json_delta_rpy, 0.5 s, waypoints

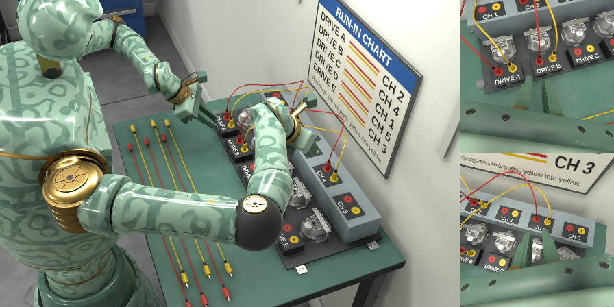R 607 -126 211, 62 16 -77, 42 -90 15, 18. L 452 151 116, 63 -17 -76, -43 -89 -15, 18. Base. Camera 124 -855 1052, 25 66 -71, 94 -35 0

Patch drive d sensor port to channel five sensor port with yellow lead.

{"right": {"position": {"x": -99.1, "y": -40.5, "z": 8.8}, "rotation": {"roll": -20.2, "pitch": 21.3, "yaw": 14.5}}, "left": {"position": {"x": -41.2, "y": 49.8, "z": 0.8}, "rotation": {"roll": 21.2, "pitch": 20.8, "yaw": -14.3}}}
